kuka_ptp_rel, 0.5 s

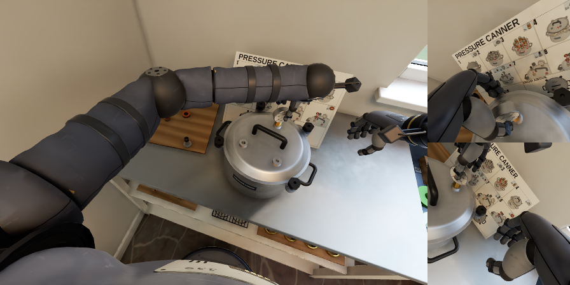R joints 14 42 0 123 47 -90 9, 482 -300 277, 0 0 -100, 96 27 0, 34, tips 16 22 124, 21 71 125, 4 72 125, -13 72 121, -28 74 109. L joints 76 -6 -86 69 38 -88 89, 592 -114 251, 0 0 -100, -97 -23 0, 52, tips 15 -13 125, 24 -80 125, 6 -81 125, -10 -40 66, -21 -39 60. Torso joints 890. Base. Head 12 57. Camera 119 14 728, 54 11 -84, 20 -98 0

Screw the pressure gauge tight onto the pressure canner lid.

R: PTP_REL {A1 0.25, A2 -0.09, A3 -0.27, A4 -0.14, A5 -0.14, A6 -0.06, A7 0.05}
R: GRIP(34.4)
L: PTP_REL {A1 0.76, A2 -1.88, A3 0.97, A4 -8.65, A5 1.91, A6 10.08, A7 -12.90}
L: GRIP(52.2)
